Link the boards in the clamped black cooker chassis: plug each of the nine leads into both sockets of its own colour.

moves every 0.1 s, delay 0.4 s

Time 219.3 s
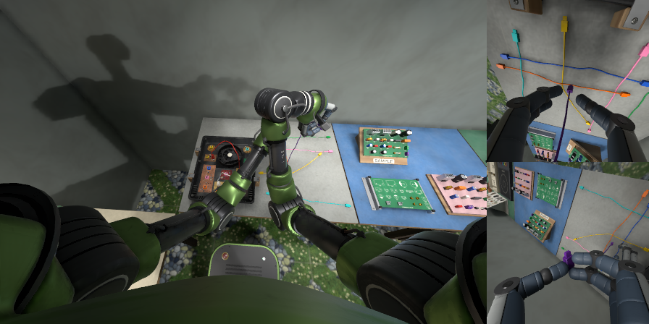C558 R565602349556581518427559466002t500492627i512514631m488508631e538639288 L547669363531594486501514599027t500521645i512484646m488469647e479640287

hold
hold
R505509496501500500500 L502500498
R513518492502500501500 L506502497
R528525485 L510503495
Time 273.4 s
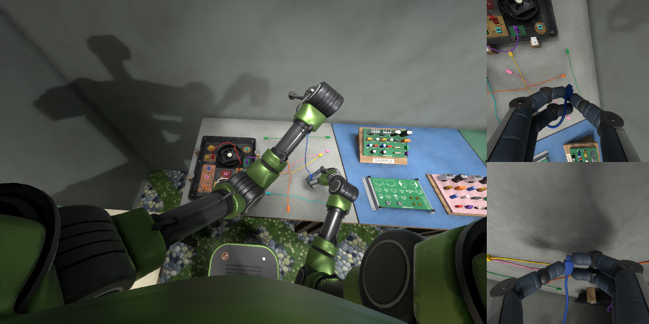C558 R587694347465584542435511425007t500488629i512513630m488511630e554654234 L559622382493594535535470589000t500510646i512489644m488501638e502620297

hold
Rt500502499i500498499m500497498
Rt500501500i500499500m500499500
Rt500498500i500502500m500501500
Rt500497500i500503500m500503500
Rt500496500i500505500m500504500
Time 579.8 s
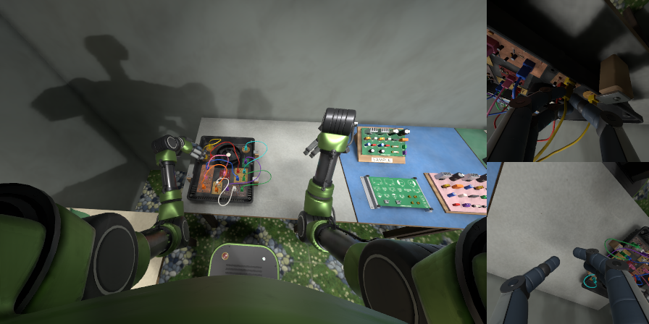C558 R575642352486599507421494439027t500479645i512516647m488531647e562648277 L450684377564576511460521589000t500510647i512489644m488502638e442651272

L501503497501481506500
L501504498501492507500
L501506499501505508500
L501507500500510508500
L501509500500508507500
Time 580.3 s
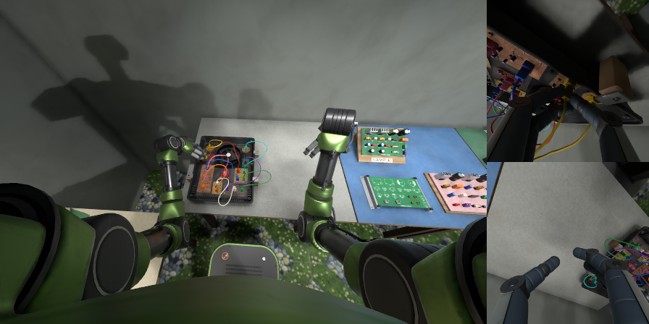C558 R575642352486599507421494439027t500479645i512516647m488531647e562648277 L450685377560579514455519587000t500509647i512489644m488502638e443652271

L501510499500502505500
L500512498500499503500
L500511498500498501500
L500513498
L500513498
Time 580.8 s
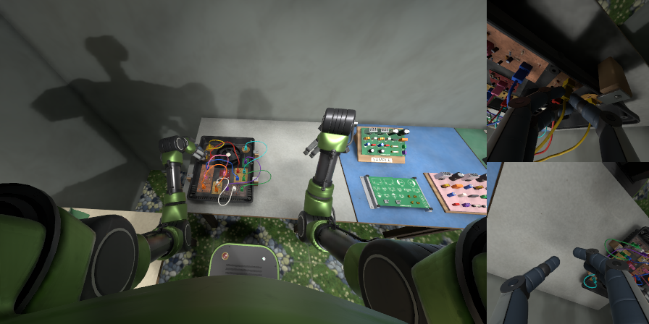C558 R575642352486599507421494439027t500479645i512516647m488531647e562648277 L450686377551584515453513588000t500509646i512488644m488502638e444652270

hold
L500506498
L500502498m500505497
L500501498m500507496
Lm500505497
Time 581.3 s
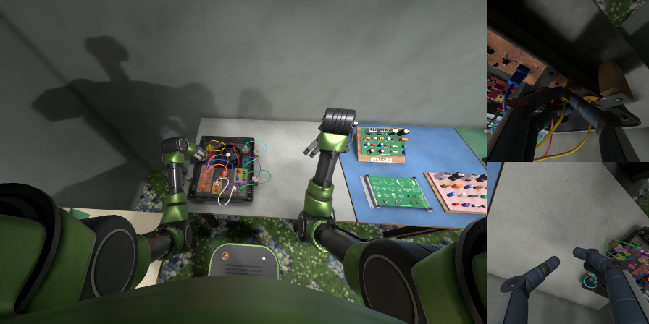C558 R575642352486599507421494439027t500479645i512516647m488531647e562648278 L450687378550585516452511587000t500508646i512487644m488502638e444652270

Lm500504497
Lm500504498
hold
hold
L500500498
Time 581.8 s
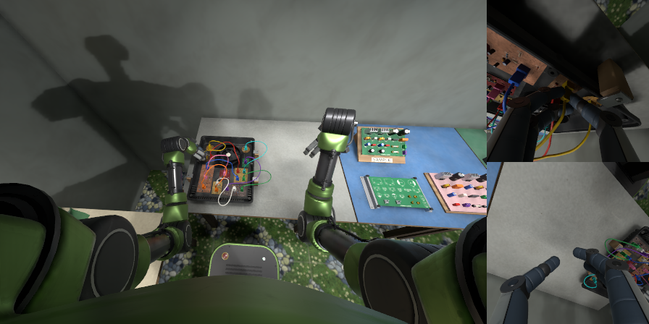C558 R575642352486599507421494439027t500479645i512516647m488531647e562648277 L450687377549586515452512587000t500509646i512488644m488502638e445652269

L500498498
L500497498
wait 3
Lt500513500i500492500m500479509
Lt500514497i500488499m500480507
L499498499t500511495i500489498m500480506
Lt500512498i500491500m500483502
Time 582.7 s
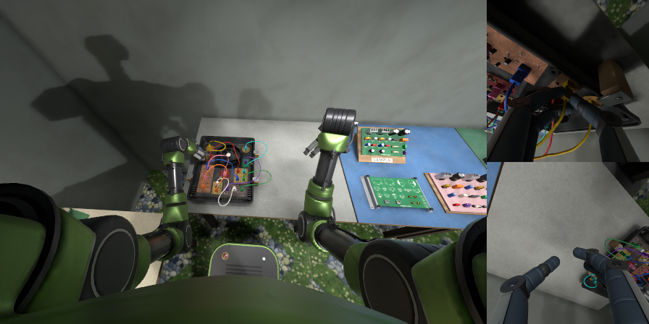C558 R575642352486599507421494439027t500479645i512516647m488531647e562648277 L451686376549586515452512587000t500509647i512488644m488502638e445652268

Lt500503501i500501502m500484501
Lt500500502i500504503
Lt500496502i500506503m500489501
Lm500495501
Li500503501m500498500
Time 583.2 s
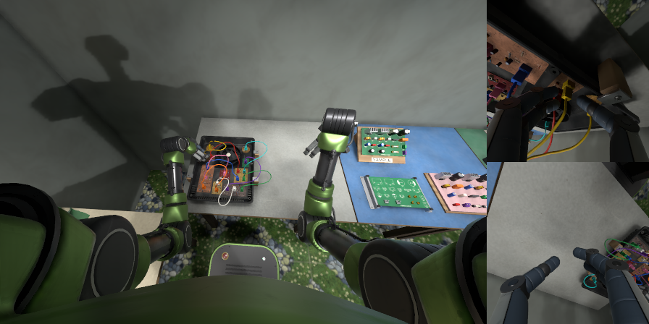C558 R575642352486599507421494439027t500479645i512516647m488531647e562648277 L450686377549586516452512587028t500524643i512478643m488479646e445652269

Lm500501500
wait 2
L493487499
L487472500
L485451500
L488436500
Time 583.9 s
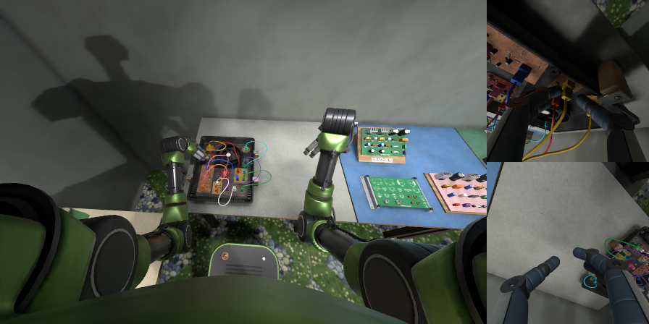C558 R575642352486599507421494439027t500479645i512516647m488531647e562648277 L450686377549586516452512587028t500521646i512483646m488468647e445652269

L493425500500499497500
L497422499500497493500
L498421498500494486500
L498422498501492480500
L498422498501490475500
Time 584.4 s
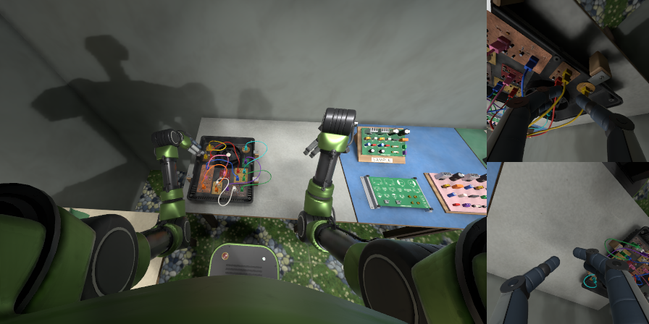C558 R575642352486599507421494439027t500479645i512516647m488531647e562648277 L446673377549586516452511587027t500521646i512484646m488469647e443651272

L498423498501490473500
L498428498501491475500
L499436498501492480500
L500449498501494486500
L500462498501496491500
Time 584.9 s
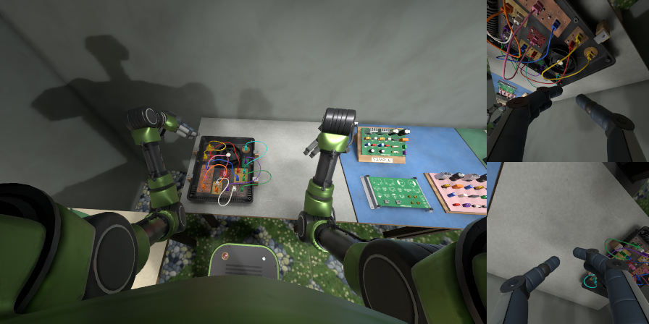C558 R575642352486599507421494439027t500479645i512516647m488531647e562648277 L445640377564574522447521582027t500521646i512484646m488469647e438647284

L501477498
L500489499500500497500
hold
hold
hold
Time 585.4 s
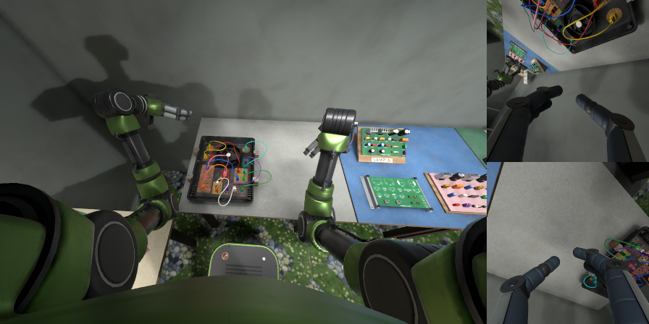C558 R575642352487599507421494439027t500479645i512516647m488531647e562648277 L445614377578553531446534577027t500521646i512484646m488469647e431642292

hold
hold
hold
hold
hold
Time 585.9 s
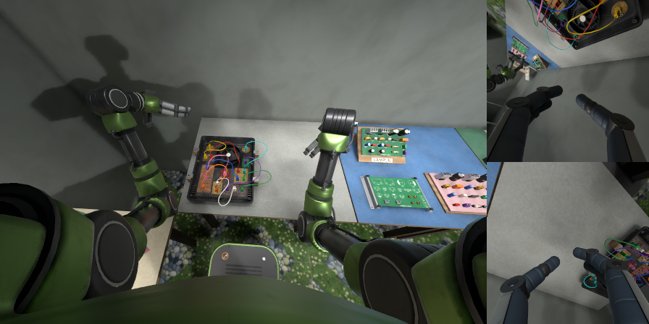C558 R575642352487599507421494439027t500479645i512516647m488531647e562648277 L445611377580551531447536577027t500521646i512484646m488469647e431641293

hold
hold
hold
hold
hold
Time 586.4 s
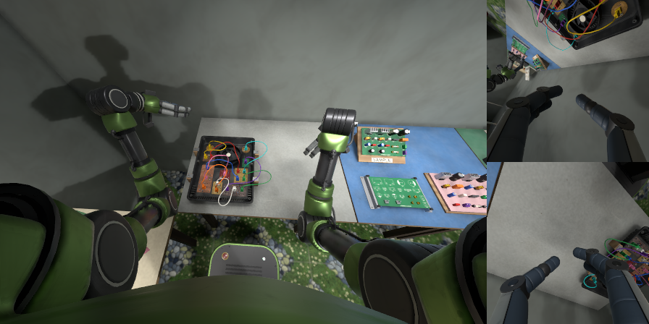C558 R575642352487599507421494439027t500479645i512516647m488531647e562648277 L445611377580551531447536577027t500521646i512484646m488469647e431641293

hold
hold
hold
hold
hold
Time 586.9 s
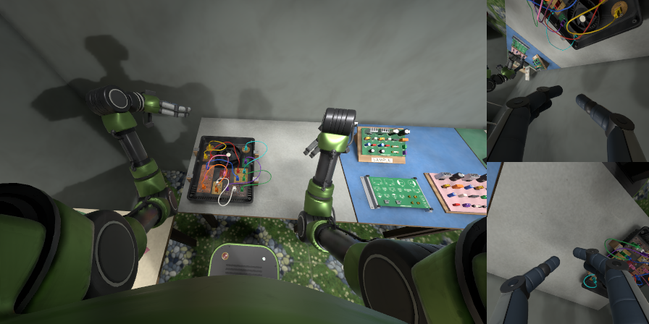C558 R575642352487599507421494439027t500479645i512516647m488531647e562648277 L445611377580551531447536577027t500521646i512484646m488469647e431641293

done
